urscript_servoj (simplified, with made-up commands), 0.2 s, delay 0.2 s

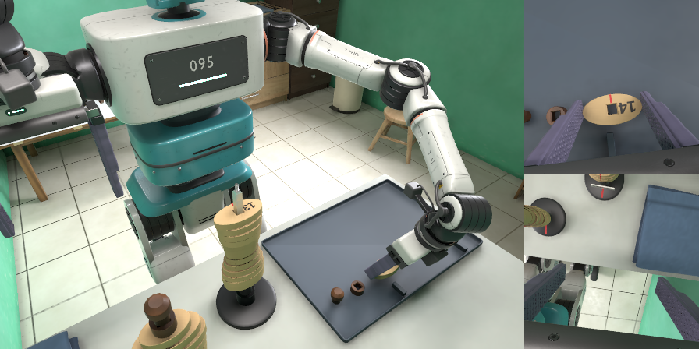R joints -9 120 37 126 -51 92 -131, 300 -290 357, 0 0 -100, 0 -100 0, 128. L joints 79 29 -103 59 -77 91 -151, 473 244 36, -41 0 -91, 1 100 0, 80. Torso joints 369. Base. Camera 750 -251 672, -68 42 -60, 54 84 -2
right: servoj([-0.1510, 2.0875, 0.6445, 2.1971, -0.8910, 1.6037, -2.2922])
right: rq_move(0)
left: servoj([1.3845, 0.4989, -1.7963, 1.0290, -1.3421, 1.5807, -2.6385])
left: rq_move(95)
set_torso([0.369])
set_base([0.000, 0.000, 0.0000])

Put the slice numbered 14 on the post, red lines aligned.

right: servoj([-0.1528, 2.0851, 0.6420, 2.2018, -0.8955, 1.5997, -2.2902])
left: servoj([1.5364, 0.5407, -1.7753, 1.2266, -1.2637, 1.6818, -2.4769])
left: rq_move(114)
set_torso([0.371])
